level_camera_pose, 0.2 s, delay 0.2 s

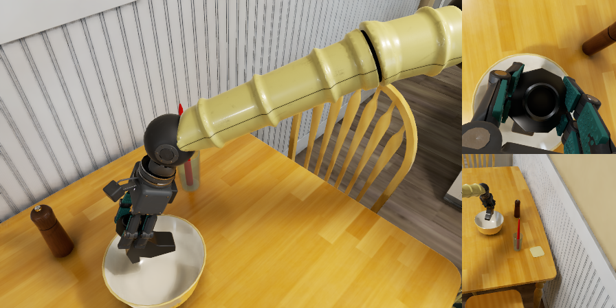R -199 595 400, -43 89 -14, -33 -1 94, 50. Camera 827, 0 70 72, 100 0 0
R450649350457589486467499594050

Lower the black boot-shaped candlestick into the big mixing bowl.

R450656350457589486467499594036
